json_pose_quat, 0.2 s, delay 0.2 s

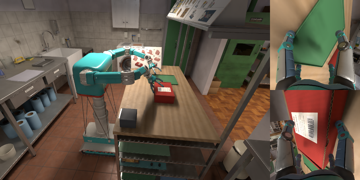R 611 -41 85, 67 0 -74, -52 71 -47, 126, tips 0 -73 123, 72 0 123, 0 72 123, -73 0 123. L 609 344 47, 49 -45 -75, 87 15 47, 126, tips 0 73 123, 72 0 123, 0 -73 123, -73 0 123. Base. Camera 472 -1117 688, -6 85 -52, 100 9 3
{"right": {"position": [0.611, -0.041, 0.085], "rotation": [0.332, -0.352, 0.864, -0.137], "gripper": 0.126, "thumb": [0.000, -0.073, 0.123], "index": [0.072, 0.000, 0.123], "middle": [0.000, 0.072, 0.123], "ring": [-0.073, 0.000, 0.123]}, "left": {"position": [0.609, 0.344, 0.047], "rotation": [0.356, 0.652, 0.670, 0.007], "gripper": 0.126, "thumb": [0.000, 0.073, 0.123], "index": [0.072, 0.000, 0.123], "middle": [0.000, -0.073, 0.123], "ring": [-0.073, 0.000, 0.123]}, "base": [0.000, 0.000, 0.000]}

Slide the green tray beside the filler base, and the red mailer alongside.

{"right": {"position": [0.658, -0.056, 0.084], "rotation": [0.332, -0.356, 0.863, -0.135], "index": [0.071, 0.000, 0.124], "middle": [0.000, 0.071, 0.124], "ring": [-0.073, 0.000, 0.122]}, "left": {"position": [0.675, 0.305, 0.047], "rotation": [0.357, 0.656, 0.664, 0.006], "thumb": [0.000, 0.072, 0.123], "index": [0.071, 0.000, 0.124], "middle": [0.000, -0.071, 0.124]}}
